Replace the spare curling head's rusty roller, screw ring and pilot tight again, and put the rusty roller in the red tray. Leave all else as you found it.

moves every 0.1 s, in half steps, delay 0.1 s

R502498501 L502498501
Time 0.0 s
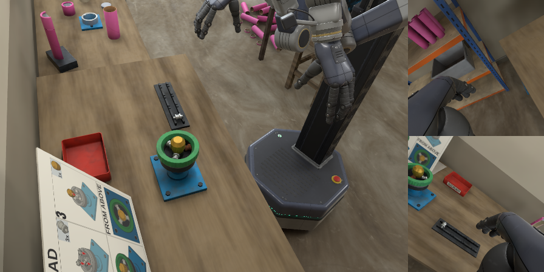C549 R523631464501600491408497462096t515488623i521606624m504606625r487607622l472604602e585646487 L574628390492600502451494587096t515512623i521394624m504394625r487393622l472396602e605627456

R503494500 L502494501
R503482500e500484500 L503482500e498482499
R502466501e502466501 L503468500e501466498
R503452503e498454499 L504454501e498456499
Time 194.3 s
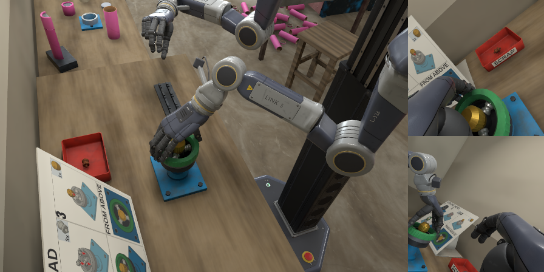C549 R480643453494565425477426437054t515512625i524581625m506582625r490540566l478539559e549631468 L496664384501600500596499529096t516512623i521394624m504394625r487398622l472400605e590633359

L503502497501592503500
L504502495501592503500
L504502495501594503500t497470503i500519505m501510501
L502502494501598503500
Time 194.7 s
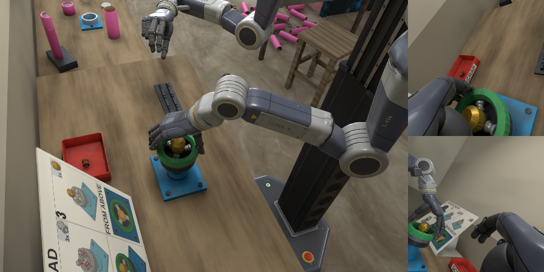C549 R480643453494565425477426437054t515512625i524581625m506582625r490540566l478539559e549631468 L497664384501600500592499462096t516512623i521394624m504394625r487398622l472400605e592633358

L502502494502602501500
L502504494502606501500
L502504494502608501500t496472503m500509501e406474483
L500504494500608500500
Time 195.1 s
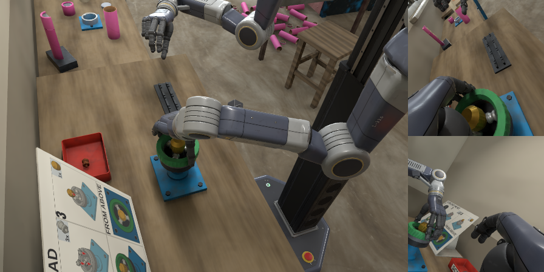C549 R480643453494565425477426437054t515512625i524581625m506582625r490540566l478539559e549631468 L497664383500600500541500409096t516512623i522393624m504394625r488398622l472400605e578631355

L500504494500610500500
L499504496500610500500t495473503i499519505
L497504495500608500500
L497504495501608498500
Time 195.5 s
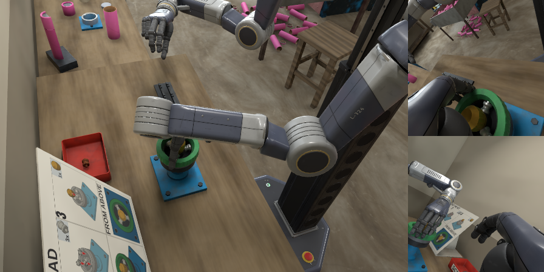C549 R480643453494565425477426437054t515512625i524581625m506582625r490540566l478539559e549631468 L497664382499600500462499408096t516512623i522393624m504394625r488398622l472400605e558622352

L497504497500608500500
L496502499500604500500
L496502499500588500500
L498502499500568500500
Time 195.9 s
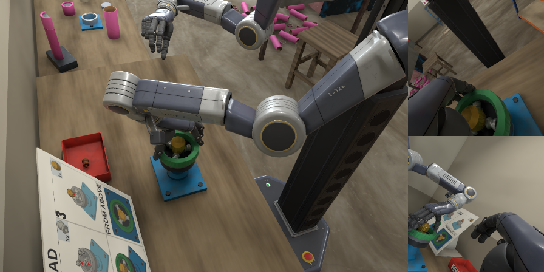C549 R480643453494565425477426437054t515512625i524581625m506582625r490540566l478539559e549631468 L496664381500600500407500463096t515512623i522393624m504394625r488398622l472400605e542610354

L498502499500538500500t497474503i498520505r501504501
hold
hold
Lt498482503i499515504m500507501r501503501
